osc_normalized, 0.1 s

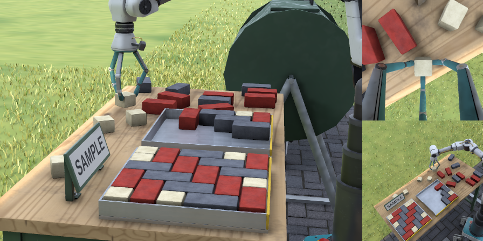R 710 -299 54, 0 0 -100, 100 10 0, 48, tips 0 -31 198, 30 17 199, -22 14 198. Base. Camera 905 1600 518, -19 -94 -28, -98 19 2

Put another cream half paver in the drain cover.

[-0.057, 0.077, 0.064, 0.001, -0.002, 0.061, 0.61, 0.000, 0.000, 0.000, 0.000, 0.000, 0.000, 0.000, 0.000, 0.000, 0.000, 0.000, 0.000]
